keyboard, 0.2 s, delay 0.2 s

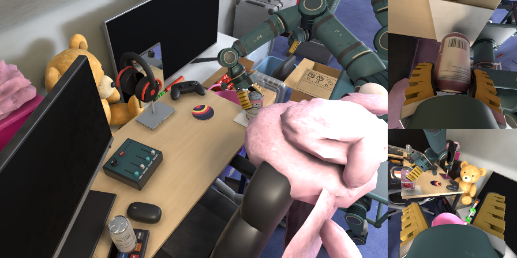R 373 648 1124, -92 9 -38, -38 -42 82, 87. L 231 735 836, 54 72 -43, 62 0 78, 62. Camera 1586, 0 73 68, 100 0 0

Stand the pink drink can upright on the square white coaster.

L> a2 f2 w2 i2 j3 x9
